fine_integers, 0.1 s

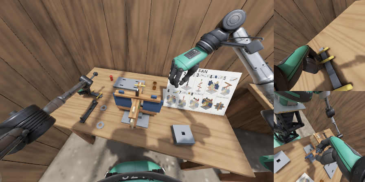R 399 -199 335, 0 0 -100, -23 97 0, 11, tips 15 34 124, 24 60 125, 7 60 125, -10 40 66, -21 39 60. L 651 366 21, 6 -3 -100, -43 -90 0, 0, tips 15 -35 124, 16 -55 126, 6 -44 70, -10 -40 62, -21 -40 56. Base. Head -3 41. Camera 123 -5 591, 68 -4 -73, -6 -100 1
39870,-19870,33540,3582,-31182,12,1128,1498,3361,12434,2412,6016,12502,660,5962,12508,-970,4005,6625,-2142,3850,6015,65127,36587,2108,30425,-6940,1099,0,1475,-3486,12410,1608,-5503,12585,632,-4403,6995,-1010,-4011,6180,-2099,-3989,5608,0,0,0,-591,7236

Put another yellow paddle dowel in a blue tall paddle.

39867,-19863,33544,3581,-31183,13,1141,1509,3297,12439,2414,6014,12499,655,6042,12494,-972,4011,6629,-2129,3846,6023,65129,36578,2109,30424,-6941,1100,3,1576,-4390,12104,1709,-4538,12223,648,-4400,6709,-1015,-4011,5975,-2109,-3991,5466,3,-5,-2,-587,7237
